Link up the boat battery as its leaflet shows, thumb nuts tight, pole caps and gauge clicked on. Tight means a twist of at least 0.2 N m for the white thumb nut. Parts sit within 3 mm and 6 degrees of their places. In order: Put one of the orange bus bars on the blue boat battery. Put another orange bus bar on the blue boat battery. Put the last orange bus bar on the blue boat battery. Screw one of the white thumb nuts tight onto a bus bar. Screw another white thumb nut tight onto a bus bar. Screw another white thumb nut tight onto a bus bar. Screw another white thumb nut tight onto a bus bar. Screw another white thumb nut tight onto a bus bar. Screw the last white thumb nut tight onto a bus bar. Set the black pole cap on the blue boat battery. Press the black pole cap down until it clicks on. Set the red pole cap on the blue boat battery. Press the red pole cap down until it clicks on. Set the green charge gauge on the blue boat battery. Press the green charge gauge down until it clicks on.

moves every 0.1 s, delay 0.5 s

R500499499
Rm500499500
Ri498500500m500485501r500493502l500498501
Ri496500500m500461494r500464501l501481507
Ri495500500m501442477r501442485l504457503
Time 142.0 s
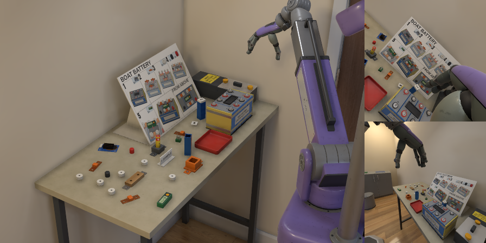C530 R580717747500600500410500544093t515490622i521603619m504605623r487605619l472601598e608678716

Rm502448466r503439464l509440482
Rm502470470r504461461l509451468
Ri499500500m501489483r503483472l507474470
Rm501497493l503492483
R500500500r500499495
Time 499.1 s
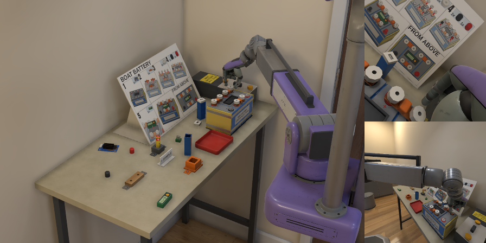C530 R556777803500600501404500528012t515526622i515570623m506536586r492531578l482532570e587726773

R500499499499494500500t500501499i500501500
R500500499500508500500t501506498i501495499m500499498r500499497l501500499
R500500499500531500500m500498496r500499496l501499497
R500499499500548501500t501507498i501494499m500498496r500499496l501499496
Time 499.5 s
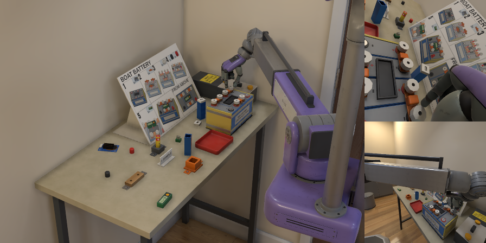C530 R556777803500600501406500466007t515529622i515566622m506536586r492531578l482532570e584727790

R500499499500553501500m500498496r500499496l501499496
R500499499501554500500m500499496r500499496
R500499499501555500500r500499496l501500498
R500499499501555500500m500500497
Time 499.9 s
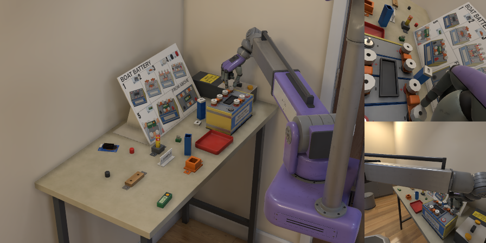C530 R556777803500600500402500481005t515530621i516565622m507535585r492531577l482532569e586727787

R499499499502554500500t502505499r500500497
R500499499502555500500
R500499499501556499500
R500499500501555499500t502504499r500500498
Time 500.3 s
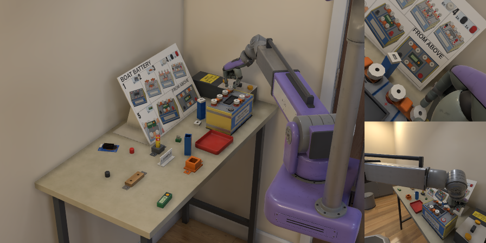C530 R556777803500600499419500558003t514532621i516565622m507534580r492530573l483531564e585727765

R500499500501555499500
R500500499501555499500
R499500499500555499500
R499500499500555499500
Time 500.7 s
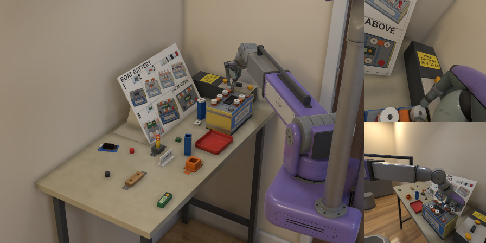C530 R556777803499600499487500599002t515533621i516565623m507534578r492530571l483531563e570727752

R499500500499555499500
R500500500499556499500
R500500500499555499500
R500500499499545499500t501502500i500498500r500500499
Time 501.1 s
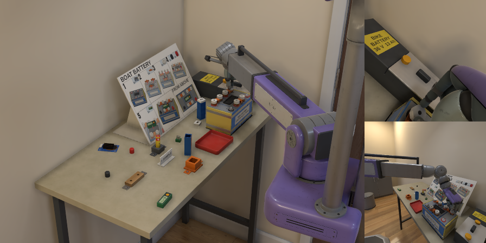C530 R556777803499600500563500577002t515533621i516565622m507534578r492530571l483531563e551727755

R500499500499522500500t501500500i500501500r500500499
R500498499499506500500t501499500r499500500l499500500
Ri500501500r499500500l499500500
Rt501498500i500501500r500500499l501500500
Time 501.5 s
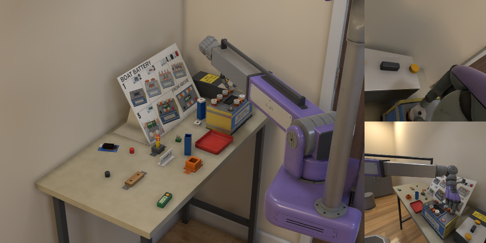C530 R556777803500600501600500506001t515533621i516564622m507534578r492530571l483531563e539727774

Ri500501500r501500500l501500500
Ri500501500
R501499500500490500500
R501498500500471500500
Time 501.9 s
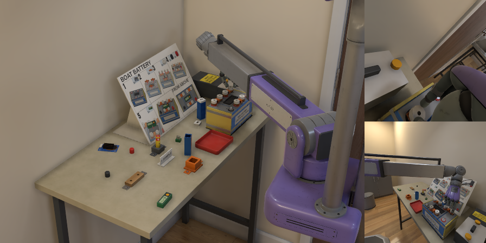C530 R556777803500600500599500487003t515532621i516565623m507534578r492530571l482531563e538726779

R501497499500456500500
R501498498501451500500t500498500m500500502r499500501l500500502
R500498499501450500500t500496501i499501500m500501503r499501503l500500504
R501498499501449500500t500496501i499502500m500501503l500501506
R501498499501449500500t500497501i499502500m500501503r500501503l500501505
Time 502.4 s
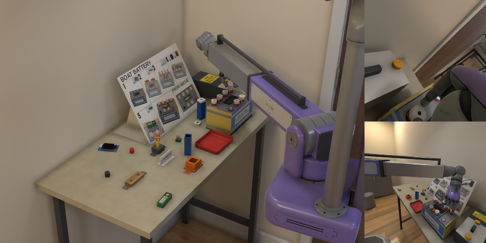C530 R556777803500600500600500499005t515531621i516566623m507534578r492530571l483531563e539726774

R501499499501450500500i500502500m500501503r500501503
R501499500501450501500t500499500m500501503
R501499500501450501500t500499500i500501500m500501503l500501502
R501498499501450501500m500501503r500500501l500501502
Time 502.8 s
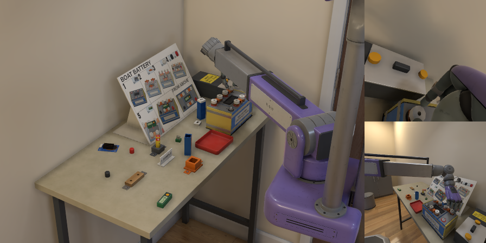C530 R556777803500600499575500566007t515528621i516567623m507534580r492530573l483531565e549726757

R500498499501450502500
R500498500500449502500
R501499500500449501500
R501499500500449501500
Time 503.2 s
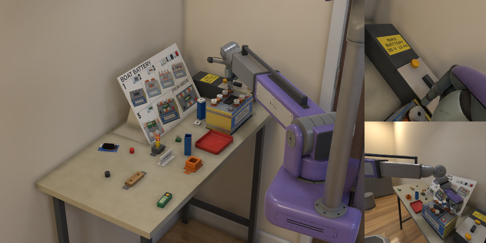C530 R556777803501600500509500600011t515526622i515569623m507535584r492531577l482532569e567726751

R500499500499450501500
R500500500499449501500
R500501499499450501500
R500502499499459500500
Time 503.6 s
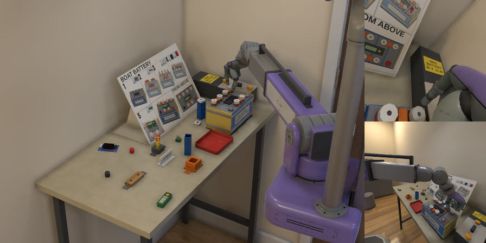C530 R556777803501600500438500578012t515526622i515569623m507536586r492531578l482532570e582726760

R500505500499479500500
R500506499499494500500t500503500
Rt500505500i500497500
Ri500493499
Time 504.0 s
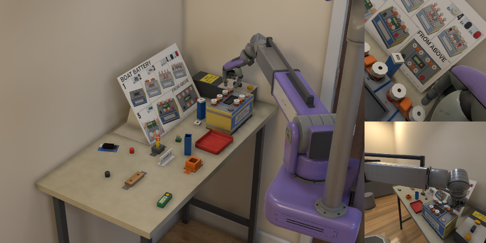C530 R556777803500600501401500515012t515526622i515569623m507536586r492531578l482532570e587727780

Rt500504500i501492499
Rt500499500i500498500
Rt501506498i501498500r500500499
Rt502521492i503483496m500499497r500499496l501500498
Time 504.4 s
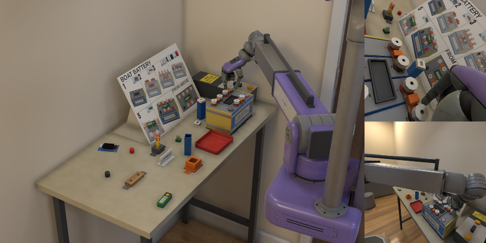C530 R556779803500600500401500486011t515527622i515569623m507536586r492531578l482532570e586728785

Rt505534484i506468488m500498496l501499496
R500499499500504500500t505536481i507464484m500498496r500499496l502499496
R500499499500514500500t504531485i505469488m500498496r500499496l502499496
R500499499500522500500t503523491i503479494m500498496r500499496l502500496
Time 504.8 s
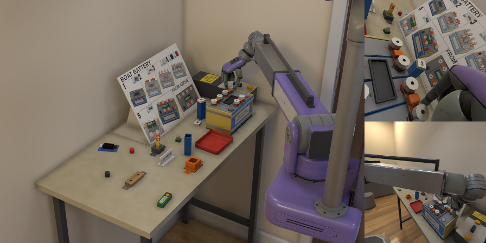C530 R556779803500600500401500487006t515530622i515566623m507536586r492531578l482532570e586728785

R500499499501524500500t505527488i504475492m500499496r500499496l501499496
R500499500501521500500t506520492i502482495m500499496r500499496l501499496
R500499500500514500500i503481495m500499496r500499496l500499496
R500499500500510500500t507523490i502478493m500499496r500499496
R500499500501508500500t508526489i503475492m500499496r500499496
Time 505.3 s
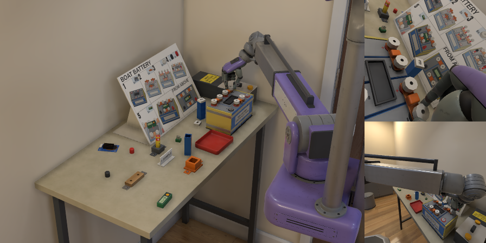C530 R556779803500600499400500500003t513532621i516564622m507534581r492530574l483531565e587728781

R500499500501508500500t508529487i504472490m500499496r500499496l500501498
R500499500500508500500t509532484i505469488m500500497r500500496
R500499499500508500500t509533483i505468487m500500497
R500499500500508500500m500501498
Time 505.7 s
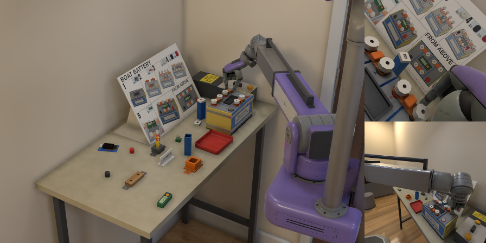C530 R556779803500600499404500527002t512532621i517565623m507532576r492529569l484530560e587728774

R500499500500508500500r499501498
R501499500501508500500
R501499500501508500500t510533483i505470488
R500499500500508500500
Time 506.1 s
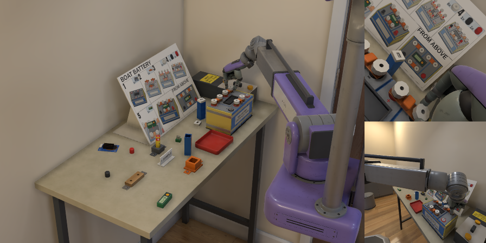C530 R556779803500600500407500538002t513532621i516564622m507532572r492528565l483531557e586728771

R500499500500508500500
R500499499500508500500
R500499499500508500500
R500499500500508500500t512533483i503468487r500500498
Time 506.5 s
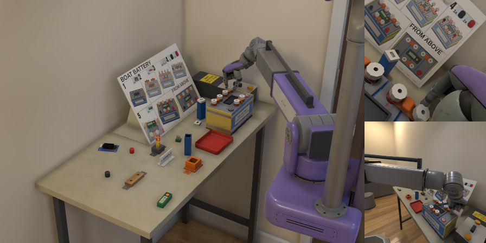C530 R556779803500600500412500548002t512532622i516564622m507533570r492529565l483531557e586729767

R500499499500508500500
R500499500501508500500t514534482
R500499500501507500500
Rt514534482i504470488
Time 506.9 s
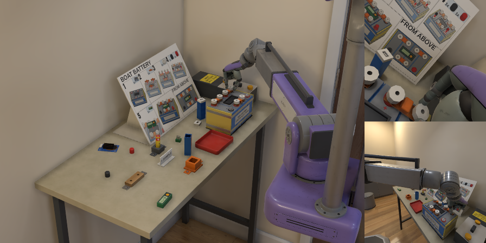C530 R556779803500600500419500558001t512532621i519564623m507533570r492529565l483531556e585728765

hold
Rt514533483
hold
Rt509520493i501482495r500500499
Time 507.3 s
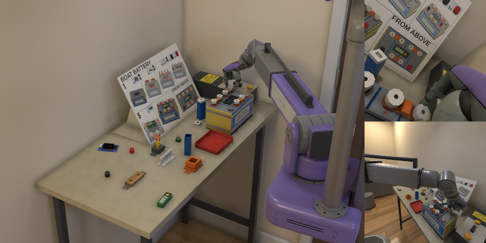C530 R556779803499600500425500566002t512532622i517564622m507533570r492529564l483531556e583729762

Rt501502500i500498500r500500499l500500501
Rt500499500i500501500r499500500l500500499
Rr499500500l501500500
Rt501500499i500501500r500500499l501500500
Rt501500500i500501500r501500500
Rt501497500i500504500
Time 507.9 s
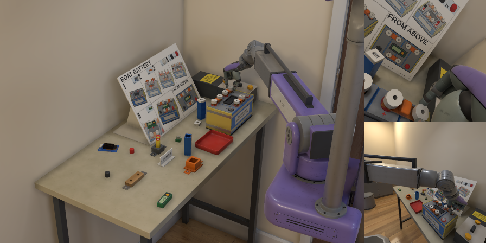C530 R556779803500600500426499568003t512531622i518564623m507533570r492529564l483531556e583729762

Rt501496500i500505500
Rt501497499i500503499
Rt501497500i499501500m500501506r499500503l499501504
Rt502498500i498501500m500502510r499501506l499500505
Ri498501500m500502511l499500510
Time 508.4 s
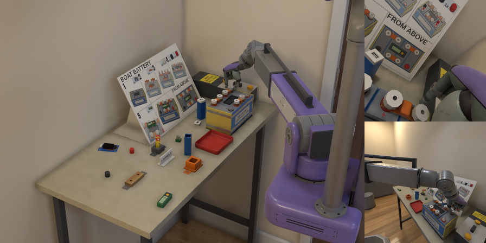C530 R556779803500600500427499568007t511528622i518567623m507533570r493529565l483531556e583729762

R500497499i498500500m499502510l500500506
R501492499t501500500m499502507r500501503l500501508
R501488499m500501503r500501503
R500486499m500501502r500501503l500501505
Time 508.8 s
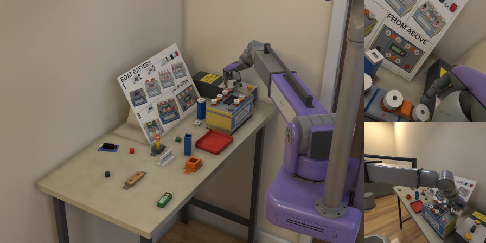C530 R556779803500600500427499568013t513524622i517570623m507533575r492529568l482531559e583729762

R500488499r499501503
Rr499501503l501501502
R500498500
hold
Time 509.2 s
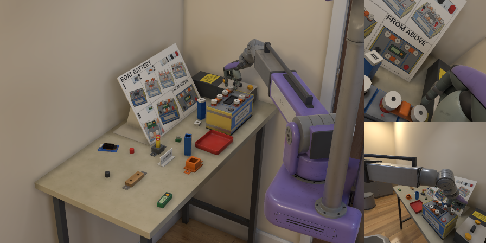C530 R556777803500600500427499568014t514524622i515571623m506536585r492530574l482531567e583726762

hold
R498494496500495499500t501502501i500499500
R495489492500489499500
R492491488500481500500
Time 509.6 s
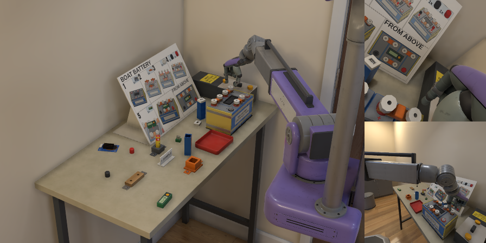C530 R556774803500600500427500568015t515524622i515570623m506536586r491532578l482532570e583724762

R491496484499475500500
R491500484499474500500
R491503485500475501500
R493506488500480501500
R495507491499485500500
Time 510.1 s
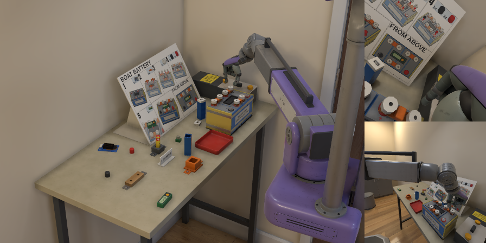C530 R555771801501600500419500559013t515525622i515570623m506536586r491532578l482532570e583721763

R497507495499491500500
R499506497500495500500
R500503498
hold
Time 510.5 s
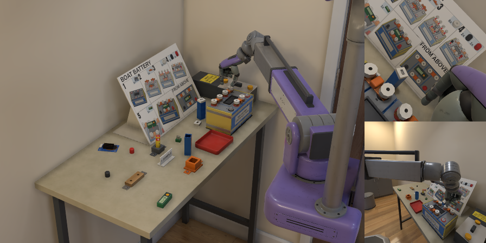C530 R551772795500600501403500526012t515526623i515570623m506536586r491532578l482532570e582723766

hold
R500503500499493500500
R500506500499485500500
R500505500500482500500
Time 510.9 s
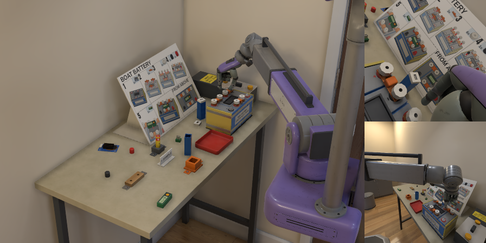C530 R550775793500600500401500513012t515526623i515570623m506536586r491532578l482532570e582725768

R500503499500484500500
R500504499500490500500
R500506499t500503500i500496500
R501504499t500506499i501493499
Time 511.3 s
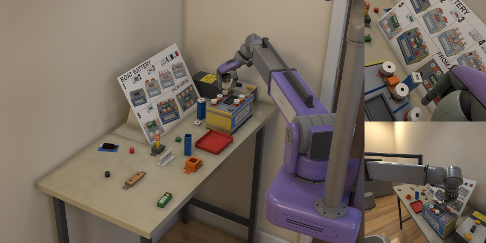C530 R550776793500600500400500506012t515526623i515570623m506536586r491532578l482532570e581726771

R501501500500500500500
R500500500t499506500i500499500
Rt499506498i500496499r500499500
Rt501521492i503480495m500499497r500499497l501500498
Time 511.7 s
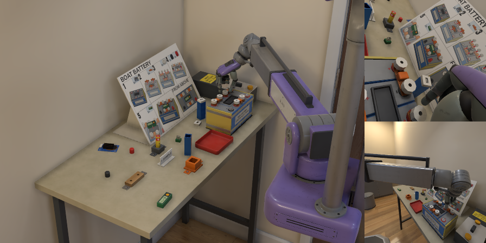C530 R550779793500600500401500487012t515526623i515569623m506536586r491532578l482532570e581728775

Rt503533483i506466487m500498496r500499496l502499496
Rt503533483i506465486m500498496r500499496
R500499499500502500500t502525488i504474491m500498496r500499496l502499496
R500499500500512500500t502523490i504476492m501498496r500499496l501499496
R500499500500522500500t502522491i504478493m501499496r500499496l501499496
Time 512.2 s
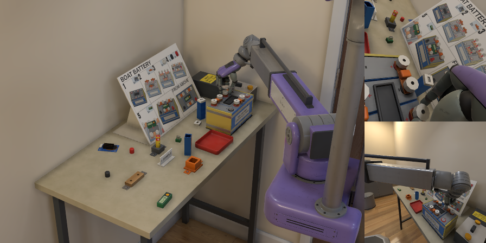C530 R550779793500600500401500487004t516531622i516565623m506536585r491531577l482532569e581729775

R500499500501518500500t503524490i504477493m500499496r500499496l501500496
R500499500501509500500t506527488i504473491m500499496r500499496l501500496
R500499500500504500500t507530485i503470488m500499496r500499496
R500499500500503500500t508533483i504467486m500499496r500499496l500500498
R500499500500503500500t509531485i504469488m500499496r500500496l500501498
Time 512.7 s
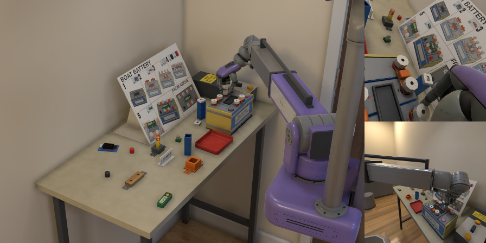C530 R550779793500600499400500499003t515531622i516564622m507533580r491530573l483530563e582729771

R500499500500503500500i503471488m500500497r500500496
R500499500500503500500i503470488m500500497r500500496
R500499500501503500500t510531485i504471489m500501498
R500499501501503500500
